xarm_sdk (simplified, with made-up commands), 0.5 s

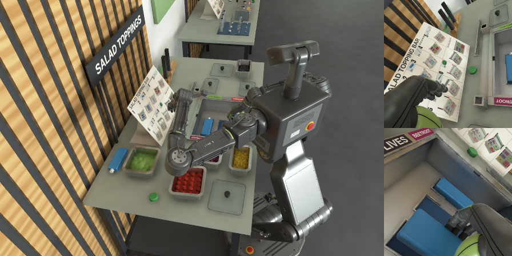R 394 -51 837, -6 -6 -100, 68 73 -8, 49, tips 15 14 125, 21 79 125, 5 78 126, -13 78 121, -27 74 109. L 363 338 1099, 1 0 -100, -99 14 -1, 96, tips 15 12 123, 21 -106 124, 4 -106 125, -13 -107 122, -28 -104 102. Base. Camera -589 823 2019, 63 -36 -68, -53 -85 -5
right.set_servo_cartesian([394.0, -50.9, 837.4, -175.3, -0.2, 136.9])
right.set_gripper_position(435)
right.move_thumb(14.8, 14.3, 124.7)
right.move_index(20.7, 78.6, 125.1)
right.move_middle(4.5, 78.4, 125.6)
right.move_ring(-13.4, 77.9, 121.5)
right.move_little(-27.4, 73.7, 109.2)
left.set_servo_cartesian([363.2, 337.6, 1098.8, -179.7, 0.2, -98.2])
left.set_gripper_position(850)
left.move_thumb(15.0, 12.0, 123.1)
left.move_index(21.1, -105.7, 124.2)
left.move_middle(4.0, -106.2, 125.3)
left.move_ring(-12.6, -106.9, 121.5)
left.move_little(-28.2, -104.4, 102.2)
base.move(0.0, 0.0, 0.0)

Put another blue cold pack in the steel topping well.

right.set_servo_cartesian([393.4, -51.4, 770.6, -175.4, -0.2, 136.8])
right.set_gripper_position(301)
right.move_thumb(15.7, 46.7, 117.3)
right.move_index(20.5, 63.4, 122.4)
right.move_middle(5.0, 66.7, 122.8)
right.move_ring(-12.7, 74.1, 121.4)
right.move_little(-27.3, 73.8, 109.3)
left.set_servo_cartesian([363.3, 337.8, 1098.7, -179.6, 0.2, -98.1])
base.move(0.0, 0.1, 0.0)
